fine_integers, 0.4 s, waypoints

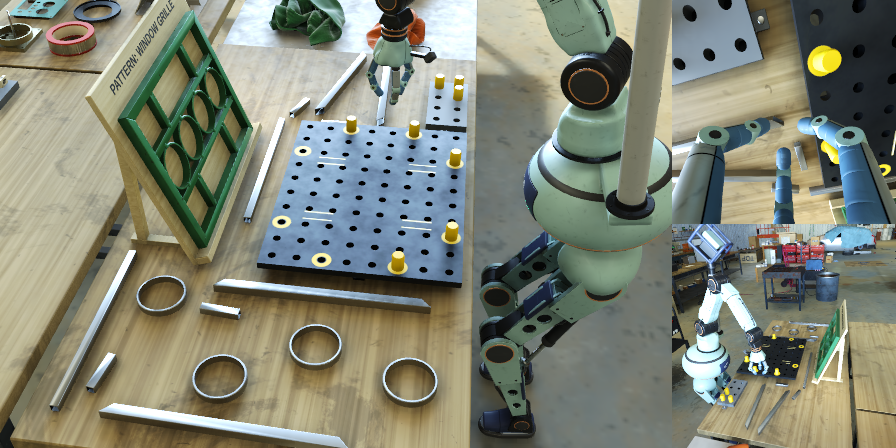R 397 -171 106, 0 2 -100, 70 71 1, 38, tips 0 -27 146, 23 13 147, -23 13 147. Base. Camera 292 1416 1098, 11 -74 -67, -99 -14 -1
39728,-17061,10566,-11918,-29041,-261,3752,0,-2664,14607,2311,1330,14668,-2350,1326,14655,0,0,0

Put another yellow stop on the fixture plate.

27099,-27268,10410,-12570,-28749,-22,3785,0,-2713,14564,2359,1371,14631,-2380,1351,14595,-5,7,0
